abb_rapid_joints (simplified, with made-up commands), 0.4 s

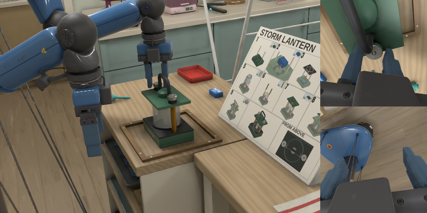R joints 27 -13 128 0 -114 -27, 312 -334 160, 1 0 -100, 0 -100 0, 94. L joints -28 15 92 0 -108 -75, 474 10 142, 0 0 -100, -98 22 0, 35. Torso joints 841. Base. Camera 404 -1068 539, 6 91 -40, 99 -10 -8
T_ROB_R: MoveAbsJ [27.1,-13.1,127.9,0.0,-114.2,-27.2], v10, fine, tool0;
T_ROB_R: g_MoveTo 94.0;
T_ROB_L: MoveAbsJ [-27.5,15.2,92.3,0.0,-107.5,-75.0], v10, fine, tool0;
T_ROB_L: g_MoveTo 35.3;
Set_torso [841.4];
Set_base [0.0,0.0,0.0];

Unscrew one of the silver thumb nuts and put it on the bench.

T_ROB_L: MoveAbsJ [-27.5,15.6,91.8,0.0,-107.5,-91.3], v10, fine, tool0;
T_ROB_L: g_MoveTo 15.3;
Set_base [0.0,-0.1,0.0];
